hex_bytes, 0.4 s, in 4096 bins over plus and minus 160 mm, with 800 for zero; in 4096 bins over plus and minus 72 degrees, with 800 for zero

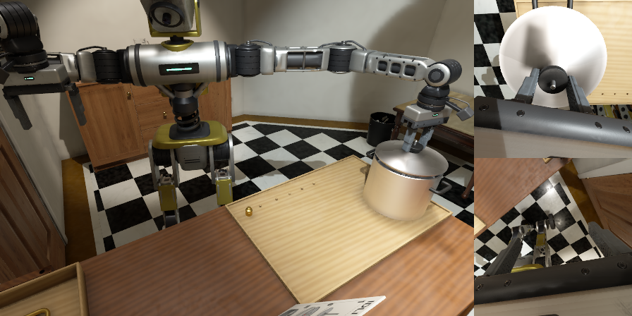R -423 270 575, 0 100 0, -99 0 -14, 110. L 507 417 688, 0 100 0, -96 0 -27, 45. Base. Camera 638, -1 55 84, 100 2 0

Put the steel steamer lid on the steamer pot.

8008008008008008000007FD8028A4800800800AEE800800800
